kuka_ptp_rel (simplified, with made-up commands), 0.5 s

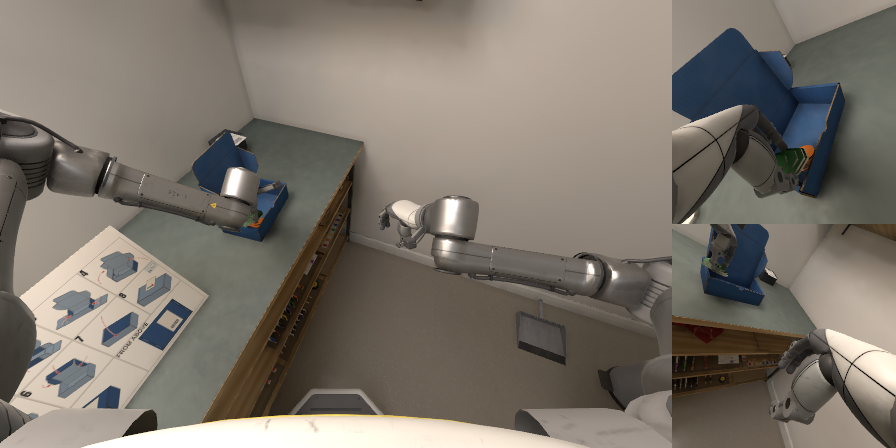R joints 37 58 -64 131 21 -62 61, 548 -156 151, 8 4 -100, 90 43 9, 51, tips 13 17 134, 25 84 135, 7 85 135, -11 43 71. L joints 80 55 -113 108 38 -67 129, 664 269 108, 0 0 -100, -83 -56 0, 24, tips 14 -22 134, 17 -75 136, 7 -49 68, -11 -47 61. Torso joints 868. Base. Head 0 50. Camera 133 0 701, 63 0 -77, 0 -100 0

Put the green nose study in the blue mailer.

R: PTP_REL {A1 0.14, A2 0.13, A3 0.08, A4 0.25, A5 0.19, A6 -0.18, A7 0.05}
R: GRIP(51.4)
L: PTP_REL {A1 0.63, A2 -12.32, A3 1.76, A4 -27.34, A5 12.34, A6 10.38, A7 -14.33}
L: GRIP(8.4)
SET_torso({t1 -1.9})
